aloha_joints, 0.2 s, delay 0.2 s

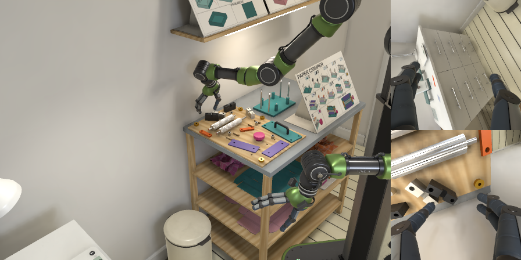R joints 37 33 55 -31 -96 -59, 522 -616 80, 21 -7 -98, 90 41 16, 79, tips 0 -49 145, 12 47 147, -12 48 147. L joints -5 -26 121 0 -85 0, 417 191 97, 76 -7 -65, -64 6 -76, 126, tips 0 75 145, 12 -74 147, -12 -74 147. Torso joints 737. Base. Camera 703 1064 996, -6 -85 -52, -99 10 -6
[-0.086, -0.461, 2.109, 0.000, -1.476, -0.002, 1.00, 0.000, 0.075, 0.145, 0.012, -0.074, 0.147, -0.012, -0.074, 0.147, 0.651, 0.571, 0.953, -0.537, -1.668, -1.032, 0.63, 0.000, -0.049, 0.145, 0.012, 0.047, 0.147, -0.012, 0.048, 0.147, 0.737, 0.000, 0.000, 0.000]

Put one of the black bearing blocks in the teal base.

[-0.086, -0.461, 2.109, 0.000, -1.476, -0.002, 1.00, 0.000, 0.075, 0.145, 0.012, -0.074, 0.147, -0.012, -0.074, 0.147, 0.693, 0.621, 0.890, -0.405, -1.812, -0.783, 0.63, 0.000, -0.049, 0.145, 0.012, 0.048, 0.147, -0.012, 0.048, 0.147, 0.737, 0.000, 0.000, 0.000]
